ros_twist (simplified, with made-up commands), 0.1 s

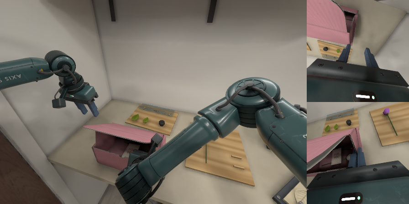R 425 0 126, 78 -22 -59, -28 -96 0, 2. L 533 258 230, 21 -6 -98, 28 96 0, 43. Base. Camera 119 2 547, 84 2 -54, 2 -100 0

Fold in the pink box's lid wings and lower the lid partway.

right_twist: {linear: {x: 0.000, y: 0.000, z: 0.000}, angular: {x: 0.00, y: 0.00, z: 0.00}}
right_gripper: {position: 0.002}
left_twist: {linear: {x: -0.008, y: -0.267, z: -0.068}, angular: {x: 0.11, y: 0.18, z: -0.02}}
left_gripper: {position: 0.083}
cmd_vel: {linear: {x: 0.000, y: 0.000}, angular: {z: 0.00}}
